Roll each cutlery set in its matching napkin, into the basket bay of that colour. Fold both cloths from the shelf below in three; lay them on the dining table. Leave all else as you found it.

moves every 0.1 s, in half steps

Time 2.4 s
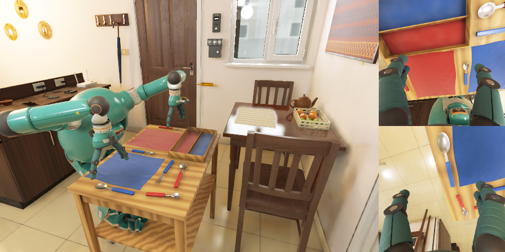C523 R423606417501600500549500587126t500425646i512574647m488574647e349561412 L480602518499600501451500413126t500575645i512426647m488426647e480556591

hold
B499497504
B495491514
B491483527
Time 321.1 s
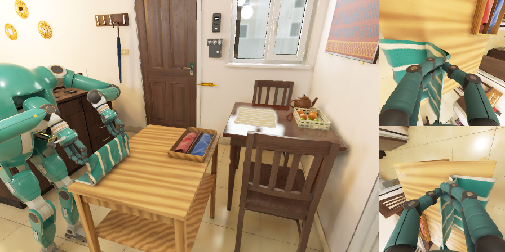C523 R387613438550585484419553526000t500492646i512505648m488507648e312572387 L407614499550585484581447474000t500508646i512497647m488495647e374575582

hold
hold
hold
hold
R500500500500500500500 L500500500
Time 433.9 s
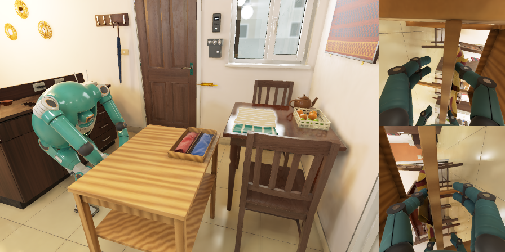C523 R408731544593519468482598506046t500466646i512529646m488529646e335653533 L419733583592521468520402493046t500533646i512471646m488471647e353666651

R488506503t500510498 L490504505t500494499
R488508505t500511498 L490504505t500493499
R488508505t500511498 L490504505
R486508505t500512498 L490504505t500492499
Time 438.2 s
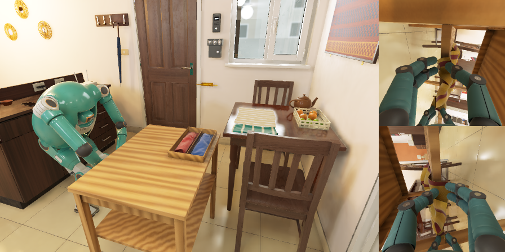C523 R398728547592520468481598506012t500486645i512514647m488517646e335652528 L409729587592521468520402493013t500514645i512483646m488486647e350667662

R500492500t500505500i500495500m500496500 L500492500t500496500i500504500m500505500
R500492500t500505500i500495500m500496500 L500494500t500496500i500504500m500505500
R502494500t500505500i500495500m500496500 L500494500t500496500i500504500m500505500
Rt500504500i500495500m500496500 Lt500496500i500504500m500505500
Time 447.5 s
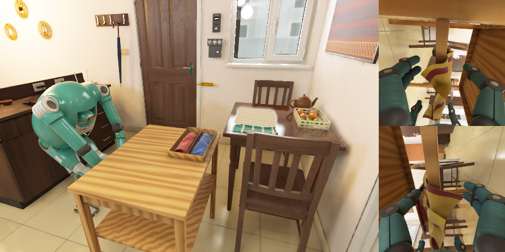C523 R408730545594503467497600501085t500449646i512550647m488550647e324662547 L416729584594503467503400500085t500552645i512450647m488450647e349667646

R500498500t500509500i500493500m500494500 L500498500502500502500t500491500i500506500m500505500
R500496500500498502500t500514500i500488500m500488500 L500496500502500504500t500485500i500511500m500511500
R498494500500498504500i500488500m500488500 L498496502502500504500t500487500i500511500
R494494500t500507500i500488500m500488500 L496498502t500493500i500511500m500511500
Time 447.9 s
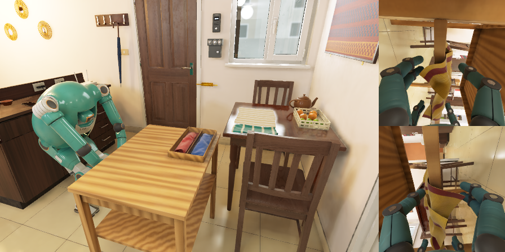C523 R408729545594505467495600501064t500460646i512541647m488541647e327660542 L416728584594505467505400498065t500540646i512458647m488458647e350667649

R490492503500500502500t500505500i500488500m500488500 L492496503500500502500t500494500i500512500m500512500
R488492503502500502500t500500499i500499500m500499500 L490496503500500502500t500499500i500501500m500501500
R488492505502500502500t500505499i500498499m500497499 L490496505502500502500t500494499i500503499m500503499
R488494505500500502500t500503500i500496500m500496500 L492496503502500504500t500495500i500505500m500505500
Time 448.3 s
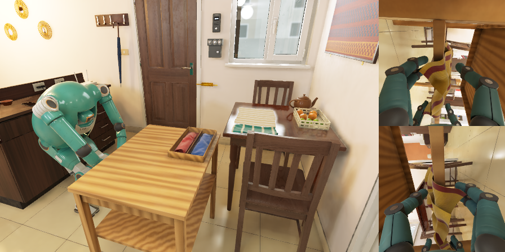C523 R405728546594507468494600502054t500463645i512534647m488534647e329658537 L414727585594507467506400497054t500536645i512465647m488465647e350667653

R488492505500500504500t500505500i500495500 L492494503i500505500m500506500
R488492503t500504500 L490494503500500502500t500497500i500505500m500505500
R488492503500500502500m500498500 L490496503500500502500t500495499i500503499m500503499
R486492505500500502500t500508499i500495499m500495499 L490496505500500502500t500499500i500501500m500501500
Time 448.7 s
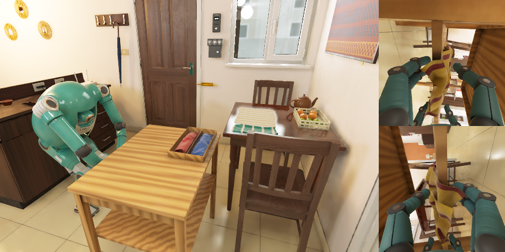C523 R403726547594509468491600503044t500468645i512530647m488529647e331656532 L412726585594509467509400497043t500530645i512471647m488471647e350667656

R486492505502500502500t500501500i500499500m500498500 L490494505500500502500
R488492505502500502500m500501500 L490494503500500502500
R488490505500500502500t500498501m500502501e511490491 L492494503502500502500
R488490505500500502500i500501500m500502500 L492494505502500504500
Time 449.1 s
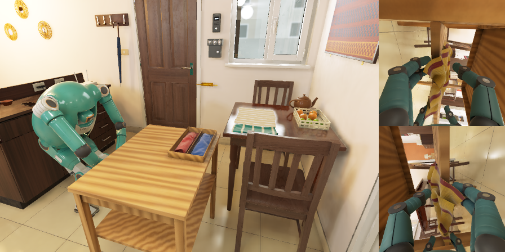C523 R400724548594511468490599504041t500470645i512528646m488528647e333654529 L410725586594511467510401496042t500530645i512471647m488471647e349667660

R488492503 L490496503
R488492503500500502500 L490494503500500502500
R494492502502500504500 L494494500500500502500
R498492502 L500494500
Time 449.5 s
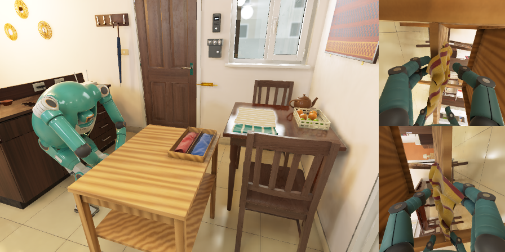C523 R397723549594513468487599504042t500470646i512529646m488529647e334652527 L408724587594514467513401495042t500530645i512471647m488471647e349667662

R500494500 L500496500500500502500
hold
hold
hold
R500502500t500505500i500495500m500495500 L500502500t500495500i500505500m500506500
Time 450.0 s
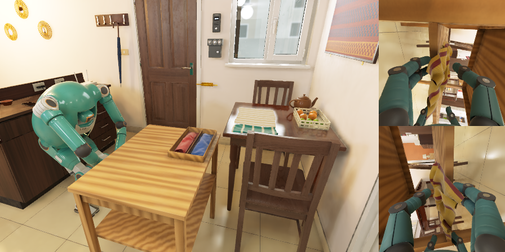C523 R397722549594514468487599505042t500470646i512529646m488529647e335652526 L408723587593514468514401495042t500530645i512471647m488471647e349667663

R500504500 L500504500
R500506500t500505500m500495500 L500504498t500495500i500505500m500506500
R500506500t500505500i500496500m500495500 L500504500t500495500i500505500m500506500
R498504500t500505500i500496500m500495500 L500506500t500495500i500505500m500506500
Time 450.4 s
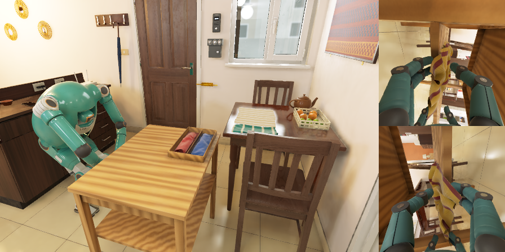C523 R397723548594514468487599505031t500476646i512524646m488524646e334653527 L408724587593514467514401495031t500524645i512476647m488477647e349667663

R500504500t500505500i500496500m500495500 L500506500t500495500i500505500m500506500
R500504500t500505500i500496500m500495500 L500504500t500495500i500505500m500506500
R500504502t500505500i500496500m500495500 L500504500t500495500i500505500m500506500
R500504502t500505500i500496500m500495500 L500504500t500495500i500505500m500506500
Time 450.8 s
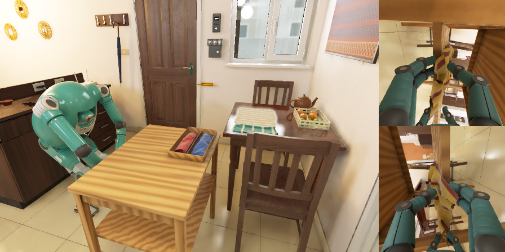C523 R397724549594513468487599505020t500482646i512519646m488518647e334653528 L408725587593514467514401495018t500518645i512482647m488484647e349668662

R500504500t500505500i500496500m500495500 L502504500t500495500i500505500m500506500
R500506500t500505500i500496500m500495500 L502504500t500495500i500505500m500506500
Rt500505500i500496500m500495500 L500504500t500495500i500505500m500506500
R500504500t500505500i500496500m500495500 L498504500t500495500i500505500m500506499
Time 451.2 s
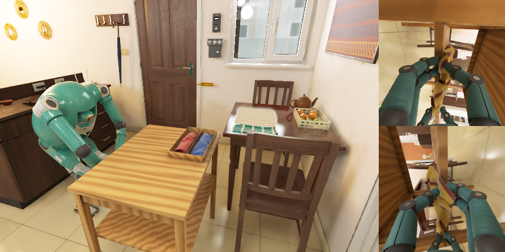C523 R397725549594514468487599505009t500488646i512515646m488513647e333654528 L408726587593514467514401495006t500512645i512487647m488491647e349668661

R498504500t500505500i500496500m500495500 L500504500t500495500i500505500m500506499
Rt500505500i500496500m500495500 L500504500t500495500i500506500m500506500
R500502500t500505500i500496500m500495500 Lt500495500i500506500m500505500
Rt500505500i500495500m500495500 Lt500495500i500506500m500505500
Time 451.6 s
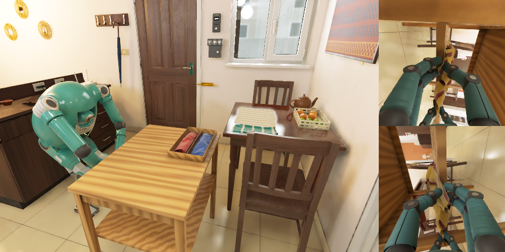C523 R397725549594514468487599505000t500493646i512510646m488507647e333654529 L408727587593514467514401495000t500508646i512493647m488496647e348668660

R500500500t500505500i500495500m500495500 Lt500494499i500506499
Ri500495500m500494499 Lt500497498i500503498m500504498
Rt500504499i500495500m500493499 Lt500492496i500506497m500509496
Rt500503499i500494500 Lt500488494i500509496m500512495
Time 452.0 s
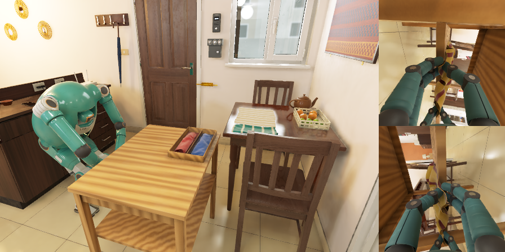C523 R397725549594514468487599505000t500495647i512507647m488506648e333654529 L408727587593514467514401495000t500507646i512495647m488496648e348668660

Ri500493499 Lt500486494i500510496m500512495
Rt500508497i500495498m500493497
Rt500513494i500492496m500490495
Rt500516492i500490495m500487494
Ri500490495
Rm500488494
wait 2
R496498500500500502500 L496498502
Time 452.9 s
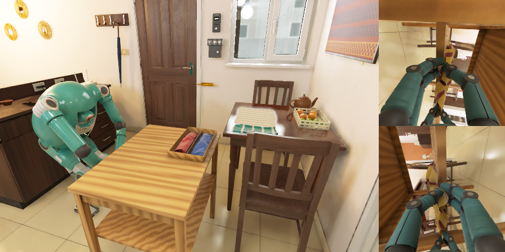C523 R397725549594514468487599505000t500495647i512505647m488504648e333654529 L408727587593514468514401495000t500506646i512497647m488497648e348668660

R490494501 L490494505
R482488501500500504500 L483490507502500504500
R474484504502500506500 L477486510502500506500
R468478503502502506500 L471480514502500506500e501496538
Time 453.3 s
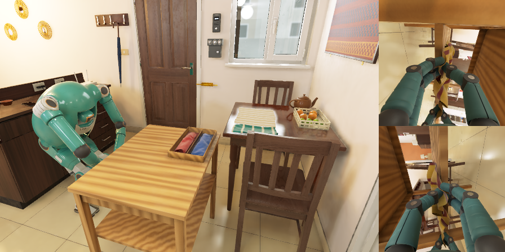C523 R393723549593517468484599505000t500495647i512505647m488504648e334652525 L404725588593517468516401494000t500506646i512497647m488497648e347668665

R464474503502502506500 L467474515502500506500
R464472501500500506500 L469472516
R466470501500500504500 L471470514500500502500
R470466498e490494469 L475466514
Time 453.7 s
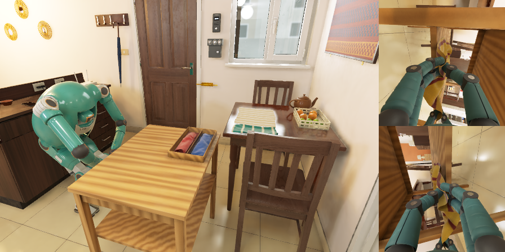C523 R385717549592521468480598507000t500495647i512505647m488504648e335649518 L397718591592521468519402493000t500506646i512497647m488497648e347667673

R474464498e481500463 L477464514
R474464496e479500464 L479464514
R476462496e477500466 L481464514
R478460496e477498466 L483460511
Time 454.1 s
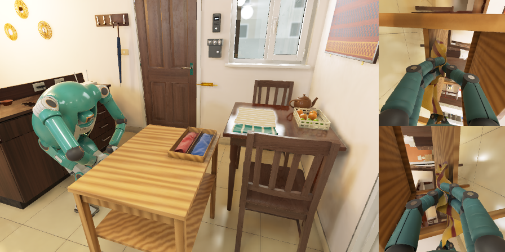C523 R380709548592522467480598507000t500495647i512505647m488504648e331649510 L393710595592521468519402493000t500506646i512497647m488497648e346666680

R478462496e475498468 L485460511
R480460496e476498470 L487460513
R484458495e476498470 L489458511
R485458493e476498470 L491458509
